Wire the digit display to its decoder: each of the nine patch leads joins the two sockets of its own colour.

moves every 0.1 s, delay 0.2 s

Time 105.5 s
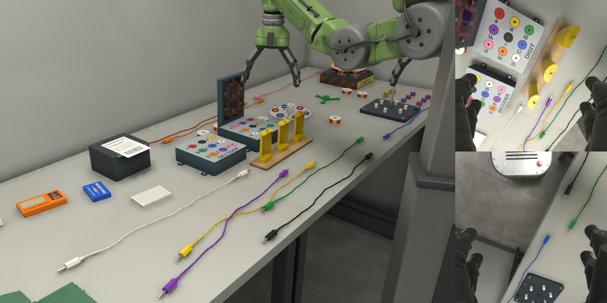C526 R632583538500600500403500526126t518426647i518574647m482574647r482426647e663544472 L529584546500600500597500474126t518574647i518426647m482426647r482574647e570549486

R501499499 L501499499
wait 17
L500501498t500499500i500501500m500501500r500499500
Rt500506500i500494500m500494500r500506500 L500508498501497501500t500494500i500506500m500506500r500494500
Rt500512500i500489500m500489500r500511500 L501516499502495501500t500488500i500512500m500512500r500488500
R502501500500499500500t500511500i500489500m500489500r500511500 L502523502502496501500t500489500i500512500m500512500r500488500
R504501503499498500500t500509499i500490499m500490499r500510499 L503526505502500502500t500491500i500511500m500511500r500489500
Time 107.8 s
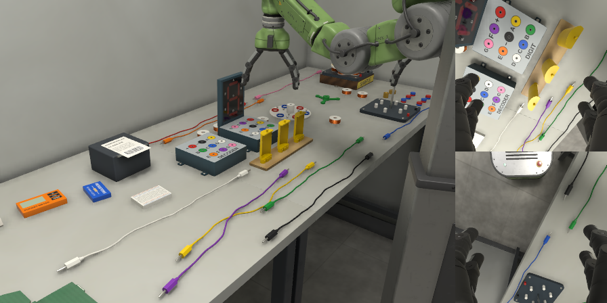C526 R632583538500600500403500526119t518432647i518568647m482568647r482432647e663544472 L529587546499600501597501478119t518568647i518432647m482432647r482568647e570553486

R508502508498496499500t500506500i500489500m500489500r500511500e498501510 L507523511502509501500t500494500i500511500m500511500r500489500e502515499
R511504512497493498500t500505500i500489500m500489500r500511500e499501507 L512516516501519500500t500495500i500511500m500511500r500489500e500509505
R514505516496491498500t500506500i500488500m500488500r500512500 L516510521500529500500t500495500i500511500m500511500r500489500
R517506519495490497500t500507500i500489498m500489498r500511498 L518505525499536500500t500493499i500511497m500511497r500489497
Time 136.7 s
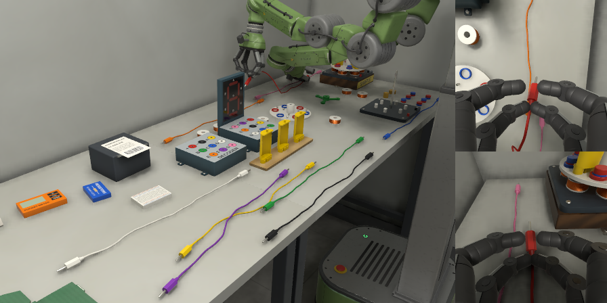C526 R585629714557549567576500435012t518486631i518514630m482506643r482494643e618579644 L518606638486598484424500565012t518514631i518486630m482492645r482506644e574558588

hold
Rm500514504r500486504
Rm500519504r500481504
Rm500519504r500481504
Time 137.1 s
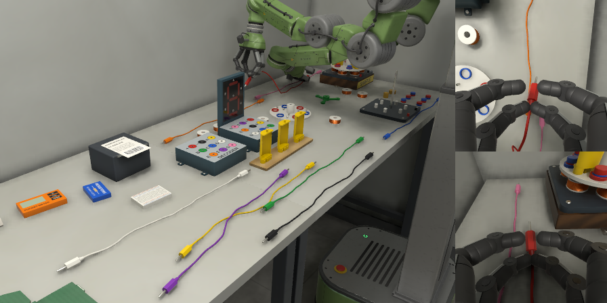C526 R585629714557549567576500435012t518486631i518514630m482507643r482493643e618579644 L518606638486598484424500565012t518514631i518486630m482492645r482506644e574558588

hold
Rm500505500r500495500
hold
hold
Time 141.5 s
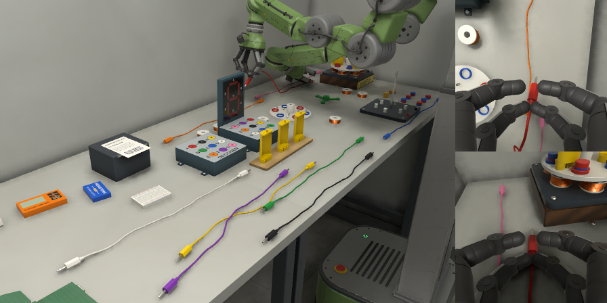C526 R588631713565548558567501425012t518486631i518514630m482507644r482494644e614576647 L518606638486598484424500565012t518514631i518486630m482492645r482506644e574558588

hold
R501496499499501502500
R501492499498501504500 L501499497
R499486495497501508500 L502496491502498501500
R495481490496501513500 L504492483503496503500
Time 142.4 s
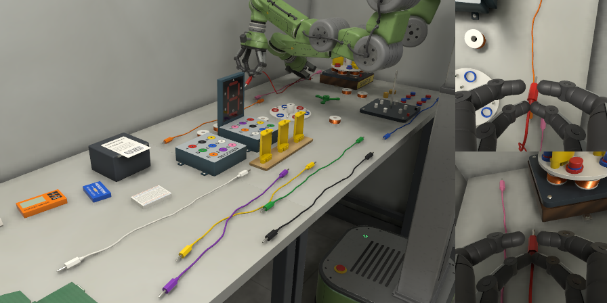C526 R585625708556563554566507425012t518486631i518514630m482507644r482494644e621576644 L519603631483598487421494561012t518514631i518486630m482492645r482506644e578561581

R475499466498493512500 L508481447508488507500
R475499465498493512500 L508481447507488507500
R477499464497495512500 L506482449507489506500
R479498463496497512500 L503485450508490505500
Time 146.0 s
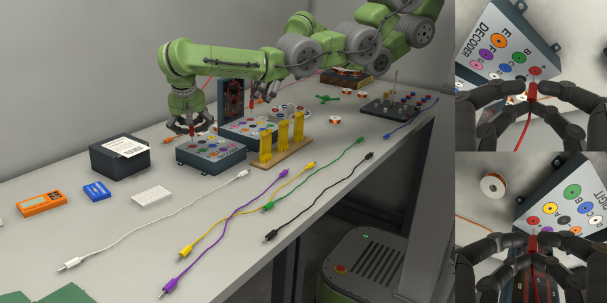C526 R523610580453588499507503400012t518486631i518514630m482506644r482493644e620585606 L474610521505587549401510492012t518514631i518486630m482492644r482506644e543560519

L503498501
hold
hold
hold
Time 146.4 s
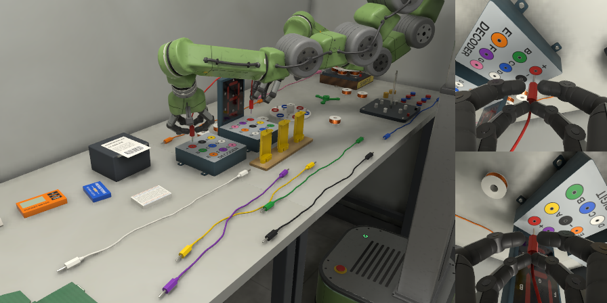C526 R523610581453588499507503400012t518486631i518514630m482506644r482493644e620585606 L474610522505587549401510492012t518514631i518486630m482492644r482506644e543561520

hold
hold
hold
hold
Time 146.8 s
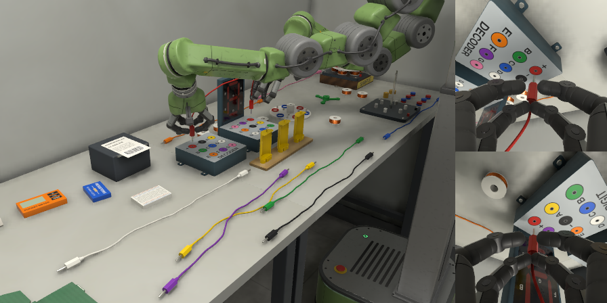C526 R523610581453588499507503400012t518486631i518514630m482506644r482493644e620585606 L474610522505587549401510492012t518514631i518486630m482492644r482506644e543561520

hold
hold
hold
hold
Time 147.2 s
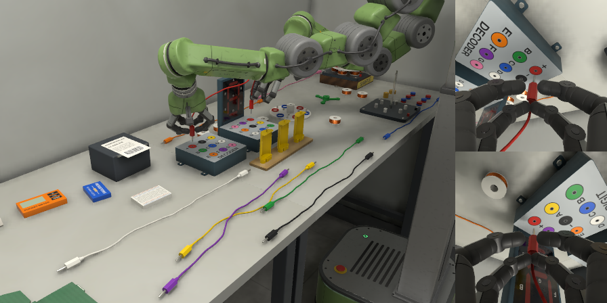C526 R523610581453588499507503400012t518486631i518514630m482506644r482493644e620585606 L474610522505587549401510492012t518514631i518486630m482492644r482506644e543561520

hold
hold
hold
hold
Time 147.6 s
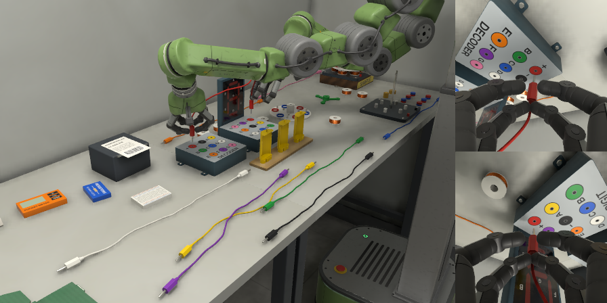C526 R523610581453588499507503400012t518486631i518514630m482506644r482493644e620585606 L474610522505587549401510492012t518514631i518486630m482492644r482506644e543561520

hold
hold
hold
hold
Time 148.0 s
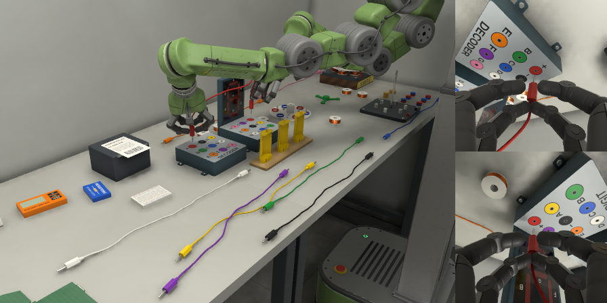C526 R523610581453588499507503400012t518486631i518514630m482506644r482493644e620585606 L474610522505587549401510492012t518514631i518486630m482492644r482506644e543561520

hold
hold
hold
hold
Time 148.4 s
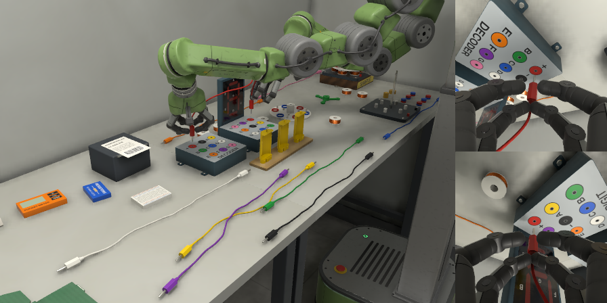C526 R523610581453588499507503400012t518486631i518514630m482506644r482493644e620585606 L474610522505587549401510492012t518514631i518486630m482492644r482506644e543561520

hold
hold
hold
hold
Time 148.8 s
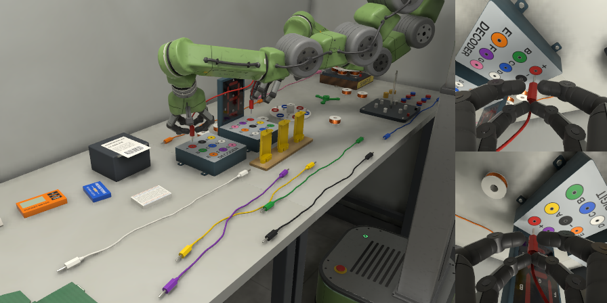C526 R523610581453588499507503400012t518486631i518514630m482506644r482493644e620585606 L474610522505587549401510492012t518514631i518486630m482492644r482506644e543561520

hold
hold
hold
hold
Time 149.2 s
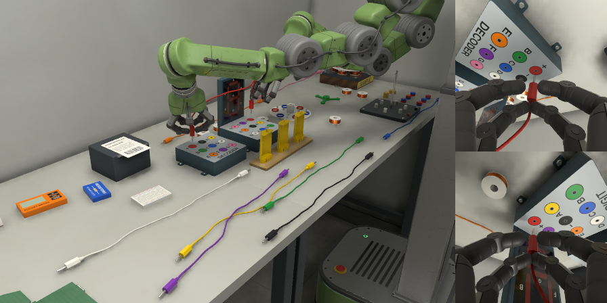C526 R523610581453588499507503400012t518486631i518514630m482506644r482493644e620585606 L474610522505587549401510492012t518514631i518486630m482492644r482506644e543561520

hold
hold
hold
hold
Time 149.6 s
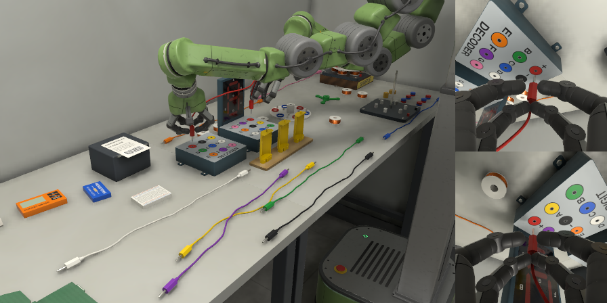C526 R523610581453588499507503400012t518486631i518514630m482506644r482493644e620585606 L474610522505587549401510492012t518514631i518486630m482492644r482506644e543561520

hold
hold
R502503500501500500500 L501502501501500500500
R503506499501499501500 L501506501503500500500
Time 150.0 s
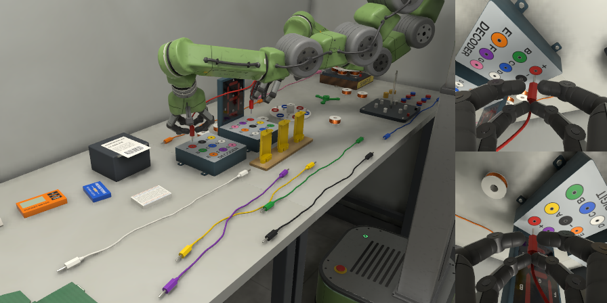C526 R523610581453588499507503400012t518486631i518514630m482506644r482493644e620585606 L474610522505587549401510492012t518514631i518486630m482492644r482506644e543561520

R504508499501499501500 L502509501504500500500
R504508499501500501500 L502508501504499500500
R501506499 L502505503
R498503500 L501503504
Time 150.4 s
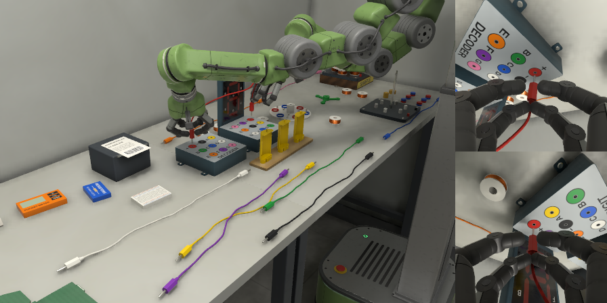C526 R524612581453588500508504400012t518486631i518514630m482506644r482493644e621586606 L474613522505585552401511493012t518514631i518486630m482492644r482506644e543561519

R497502500 L501503505
R497503500 L501502504
R499503500 L502502502
R502503500 L502503500
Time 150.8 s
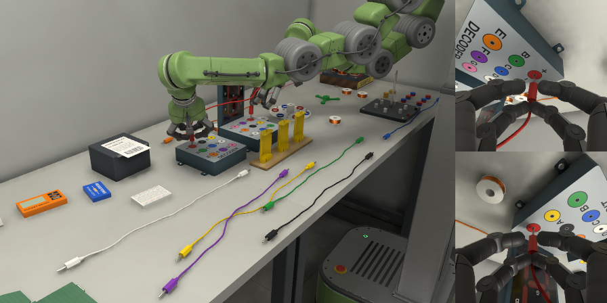C526 R523615580452588500508505400012t518486631i518514630m482506644r482493644e621586606 L474616524505584554401511492012t518514631i518486630m482492644r482506644e543563519

R503504500m500488494 L502504500
R502505501m500482490 L502504500r500489494
Rm500479487 L502504500r500483491
Rm500479487 Lr500479487
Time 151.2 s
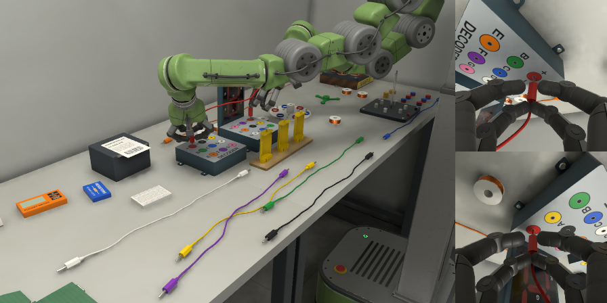C526 R523617580452588500508505400012t518486631i518514630m482506644r482493644e621587606 L474617524505584554401511492012t518514631i518486630m482492644r482506643e543564519

R501502500m500488492r500509496 Lm500515493r500479487
Rm500494497r500513495 Lm500521490r500487493
Rm500496497r500517493 Lr500494497
Rm500496498r500516493 Lr500496498
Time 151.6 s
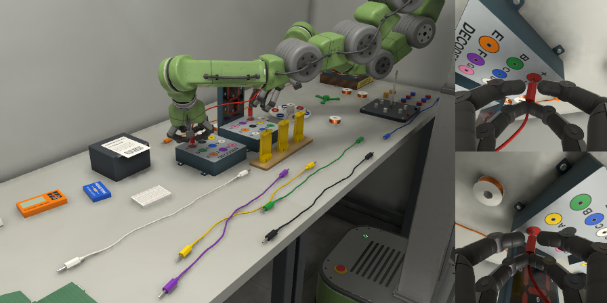C526 R523617580452588500508505400012t518486631i518514630m482503642r482492643e621587606 L474617524505584554401511492012t518514631i518486630m482491644r482502642e543564519

Lr500496498
Lr500495498
R501504500r500514493 L502504500
R501507500 L502507500m500517490
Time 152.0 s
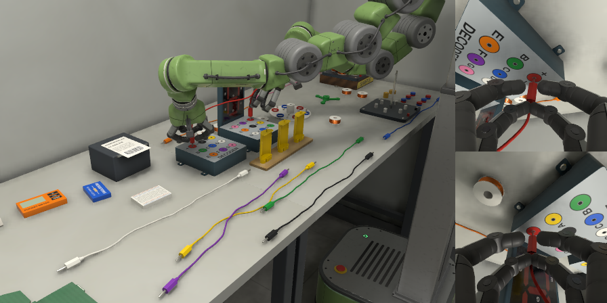C526 R523617580452587500508505400012t518486631i518514630m482506643r482495643e621587606 L474617524505584554401511492012t518514631i518486630m482494644r482505642e543564519

R502510500 L502510500
R502509500 L502509500
R503511500 L504511500
R503512499 L504512500
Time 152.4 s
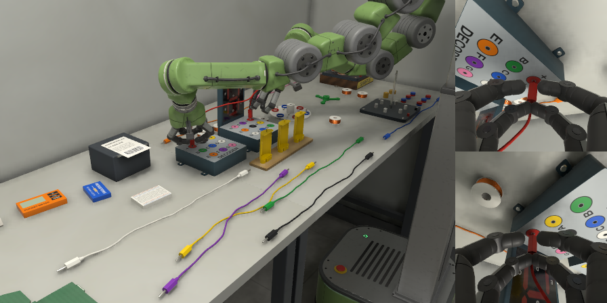C526 R523618580451587500508505400012t518486631i518514630m482506643r482495643e622588606 L474618523505584554401510492012t518514631i518486630m482495643r482506642e543564519

R502514499 L503515500
R502516499 L503517500
R502515499m500489496 L503518500r500488497
R502517499 L504518499r500485497
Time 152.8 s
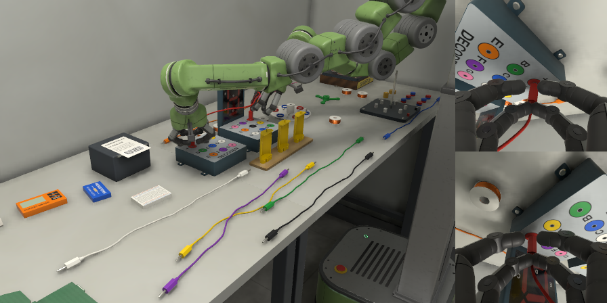C526 R524620580451587500508505400012t518486631i518514630m482507643r482496643e622588606 L475620523504584555401509492012t518514631i518486630m482496642r482507642e543565518

R501519498m500491497 L504521499r500486498
R501521498m500490497 L504524499
R500521499m500485494 L505525499r500486499
Rm500486494 Lr500486498
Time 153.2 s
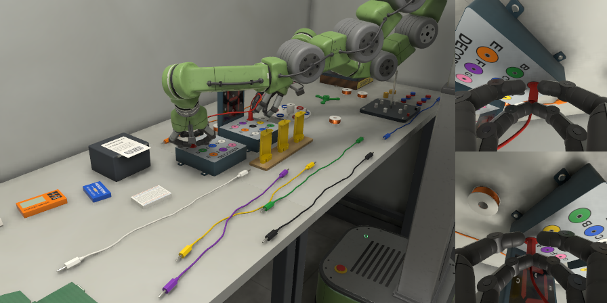C526 R525622579450586500507504400012t518486631i518514630m482509644r482499640e624590607 L475620523503583555401508492012t518514631i518486630m482495642r482506642e543565518

R496497500m500489495 L505520500r500486498
R494490501 L504514502
R493484501m500489495 L502507503
R492480502m500489495 L501501504r500493496
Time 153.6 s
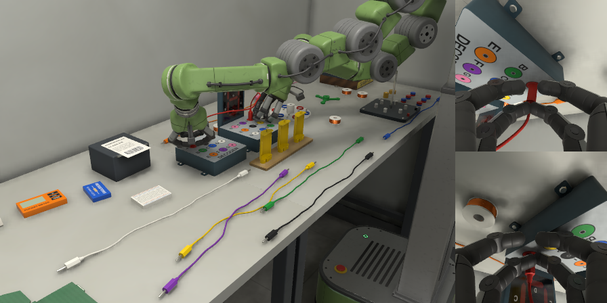C526 R525626580452588500508504400010t518486631i518513629m482510645r482500641e624590607 L474620523503583556401508492012t518514631i518486630m482494643r482504642e543565517

R492483503 L501500504r500490492
Lr500491493
R494493502500500501500 L501500503499501500500r500492496
L502500502r500492497
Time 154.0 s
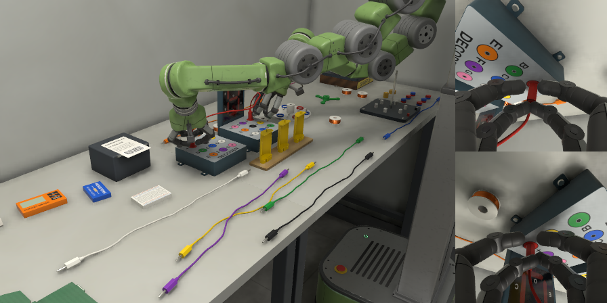C526 R525621580453588500508505400012t518486631i518514630m482511645r482501640e623589606 L474620523504584555401511492012t518514631i518486630m482495643r482506643e543565518

Lr500493498
hold
hold
hold
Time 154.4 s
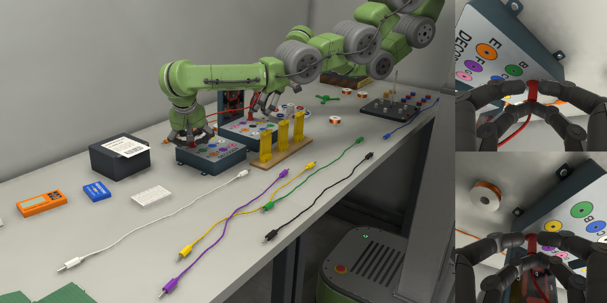C526 R523620580453588500508505400012t518486631i518514630m482511645r482501640e622588606 L474620523505584554401510493012t518514631i518486630m482496643r482507643e543565519

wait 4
Lm500488504r500510504
hold
hold
Lr500515505
Lr500521506
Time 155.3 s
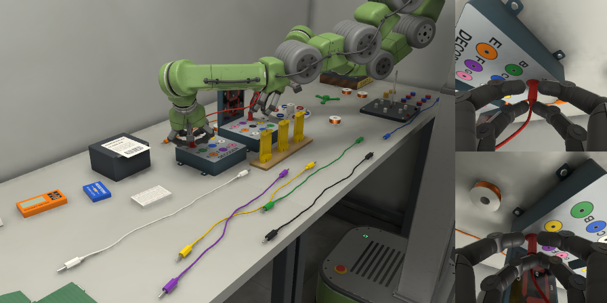C526 R523620580452588500508505400012t518486631i518514630m482511645r482501640e622588606 L474620523505584554401510493012t518514631i518486630m482488646r482509644e543565519

Lr500523505
Lr500502500
Lr500491498
Lr500487497
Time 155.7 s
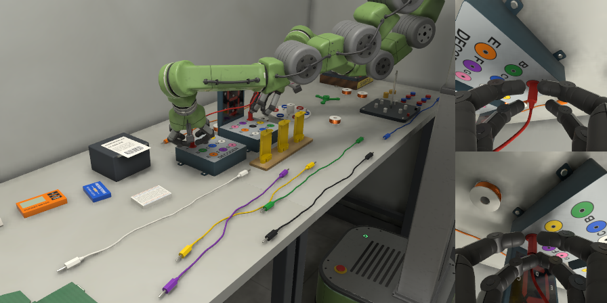C526 R523620580453588500508505400012t518486631i518514630m482511645r482502640e622588606 L474620524505584554401511493012t518514631i518486630m482484647r482530650e543565519

hold
hold
Rm500505501r500485506
Rr500483506 Lr500499500
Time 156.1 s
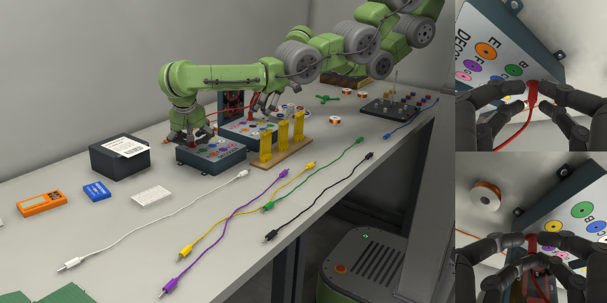C526 R523620580452588500508505400012t518486631i518514630m482511645r482501640e622588606 L474620524505584554401511493012t518514631i518486630m482484647r482517647e543565519

Rr500483506
hold
hold
hold
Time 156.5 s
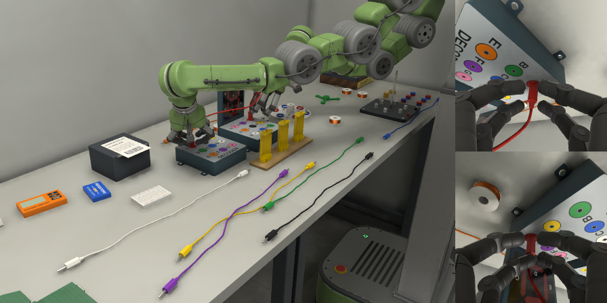C526 R523620579452588500508505400012t518486631i518514630m482516646r482497641e622588606 L474620523505584554401511493012t518514631i518486630m482484647r482517647e543565519

hold
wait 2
R501491503 L501491499499500500500
R503482503 L501481497498501501500
R505471503501500499500r500488505 L501472495498501501500
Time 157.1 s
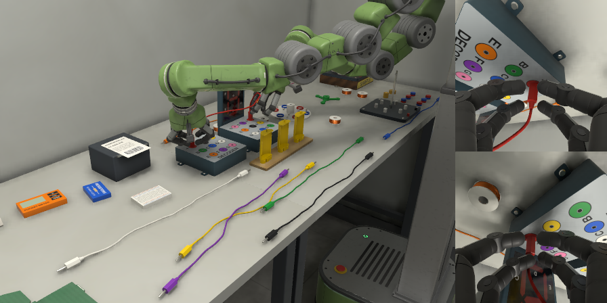C526 R523620579452588500509505400012t518486631i518514630m482516646r482497641e622588606 L474620524505584554401511493012t518514631i518486630m482484647r482516647e543565519

R508465502501499498500 L501466494498501501500
R509464504501499498500 L501464496497502502500
R509465508501499497500 L502464501496503502500
R508468518501499496500 L501467511495503502500
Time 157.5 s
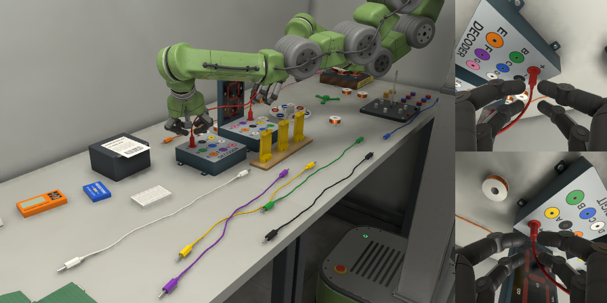C526 R525609581454589501509506401012t518486631i518514630m482516646r482485646e620585606 L474610522504586551401509494012t518514631i518486630m482484647r482516647e543560519

R508470528501498496500 L500470521494504503500
R508473537501498495500 L500473530492505504500
R508474543502497495500e494491508 L500474535491505504500e504486524
R508476546502497494500e493497508 L500474537492505504500e504485525
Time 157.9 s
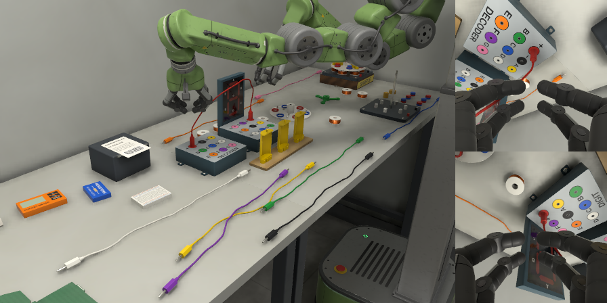C526 R528596588458591501512506401012t518486631i518514630m482516646r482484647e617579608 L473596525503589545400504498012t518514631i518486630m482484647r482516647e544554523

R508476546502497494500e489496509 L501474538492505504500e503486525
R507475546502498494500 L501475538492505504500
R507474546502498494500 L500475537491505504500
R508475546502497493500 L500474538491505504500
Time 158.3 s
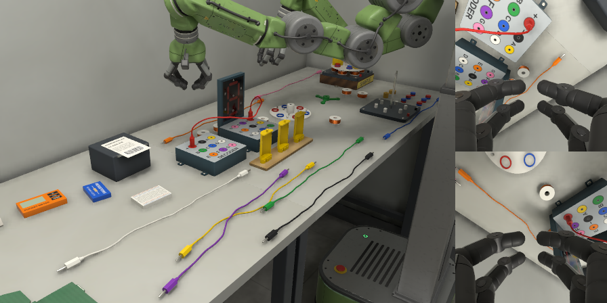C526 R532584609465594502517508402012t518486631i518514630m482516646r482484647e612573617 L473584543499595531400497506012t518514631i518486630m482484647r482516647e547547537

R509478543502497494500 L501476536492505504500
R506485526e502482510 L501485522e501488514
R503494508 L501494507499501501500
hold
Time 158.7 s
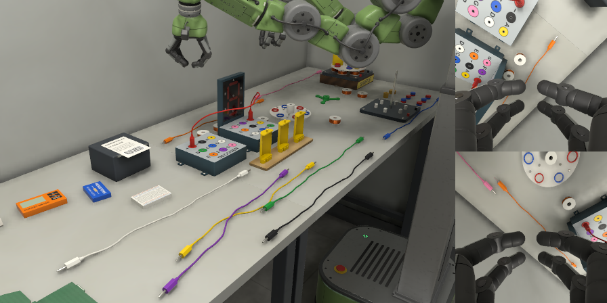C526 R535574628474596502521508403012t518486631i518514630m482516646r482484647e614560625 L472574558495598519401492514012t518514631i518486630m482484647r482516647e547541546

hold
R501499500501500500500
hold
L503499502
